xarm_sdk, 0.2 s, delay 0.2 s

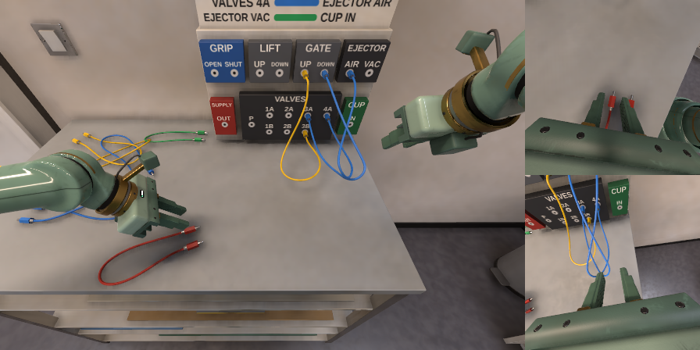R 494 -240 1050, 57 5 -82, 10 -100 0, 28. L 448 178 879, 22 -53 -82, -92 -38 -1, 28. Base. Head 0 46. Camera 184 0 1285, 69 0 -72, 0 -100 0
right.set_servo_cartesian([493.7, -240.3, 1050.2, 179.7, -35.0, 5.7])
right.set_gripper_position(216)
left.set_servo_cartesian([448.3, 178.4, 879.0, -179.5, -34.8, -68.0])
left.set_gripper_position(219)
base.move(0.0, 0.0, 0.0)
head.move(0.0, 46.0)

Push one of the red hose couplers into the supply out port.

right.set_servo_cartesian([493.8, -240.4, 1050.2, 179.7, -35.0, 5.7])
left.set_servo_cartesian([447.2, 179.5, 870.7, -179.4, -35.9, -67.9])
base.move(-0.1, 0.2, 0.0)
head.move(0.0, 45.9)
